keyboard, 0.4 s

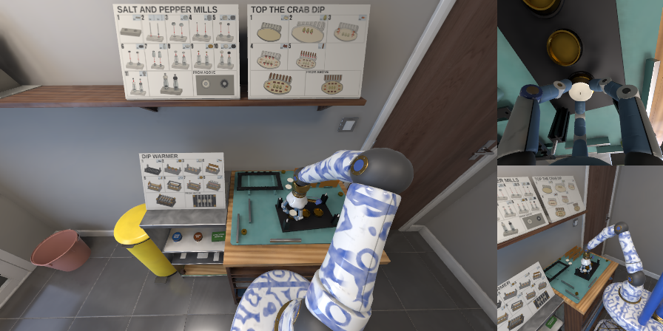R 219 704 467, 2 100 2, -69 3 -72, 32, tips 0 -23 146, 21 12 145, -21 12 146. Base. Camera 756, 0 65 76, 100 0 0

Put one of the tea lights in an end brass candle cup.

> z3 thumb 0 -12 4 index 14 8 5 middle -15 8 6
